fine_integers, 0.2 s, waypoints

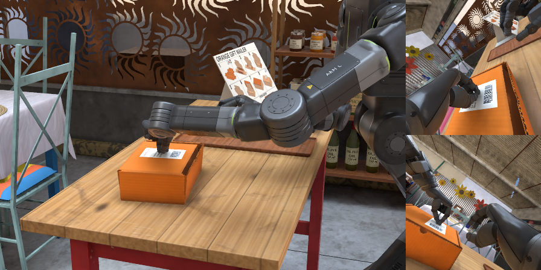R 413 -39 154, 84 -10 -53, 52 -7 85, 15, tips 15 31 125, 24 62 125, 6 62 125, -10 40 66, -21 39 60. L 567 24 94, 9 -41 -91, -20 88 -42, 0, tips 15 -45 123, 24 -50 125, 5 -49 125, -10 -43 56, -22 -42 51. Base. Camera 403 1465 574, 4 -96 -29, -100 -4 0
41331,-3944,15429,16859,14911,8302,1549,1527,3148,12464,2359,6196,12523,585,6198,12522,-962,4038,6570,-2103,3885,5962,56728,2392,9427,-3420,30019,-6647,0,1470,-4511,12260,2408,-4996,12501,531,-4938,12497,-990,-4293,5581,-2215,-4165,5067,0,0,0

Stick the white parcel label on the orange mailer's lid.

41368,-3931,15399,16862,14906,8290,1556,1499,3087,12456,2356,6124,12496,583,6206,12520,-964,4040,6515,-2080,3878,5967,55516,2444,10304,-3409,30056,-6601,43,1606,-5468,11882,2198,-4357,12235,519,-4340,12188,-1029,-4263,5556,-2153,-4170,5141,-4,-6,0
